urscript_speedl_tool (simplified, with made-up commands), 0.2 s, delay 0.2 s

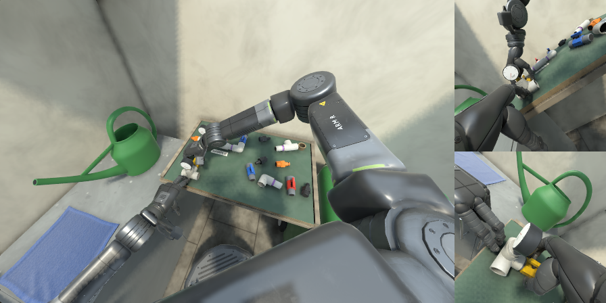R -142 558 401, 0 100 1, -95 0 32, 37, tips 8 21 124, 23 72 125, 6 74 126, -10 42 57, -22 42 51. L -183 581 265, 11 90 41, -23 43 -87, 96, tips 15 12 123, 23 -109 123, 6 -107 125, -10 -40 66, -22 -39 60. Base. Head -20 49. Camera 599, 0 76 65, 100 0 0

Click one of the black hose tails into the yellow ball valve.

right: speedl(in_tool([0.004, 0.002, -0.010, 0.00, 0.00, 0.00]), a=5)
right: rq_move(136)
right: set_thumb([0.005, 0.001, 0.000])
right: set_index([0.000, 0.000, 0.000])
right: set_middle([0.000, 0.000, 0.000])
right: set_ring([0.000, 0.000, 0.000])
right: set_little([-0.005, 0.004, 0.001])
left: speedl(in_tool([0.000, 0.000, 0.000, 0.00, 0.00, 0.00]), a=5)
left: rq_move(0)
left: set_thumb([0.000, 0.000, 0.000])
left: set_index([0.000, 0.000, 0.000])
left: set_middle([0.000, 0.000, 0.000])
left: set_ring([0.000, 0.000, 0.000])
left: set_little([0.000, 0.000, 0.000])
set_base([0.000, 0.000, 0.00])
set_head([0.00, 0.00])
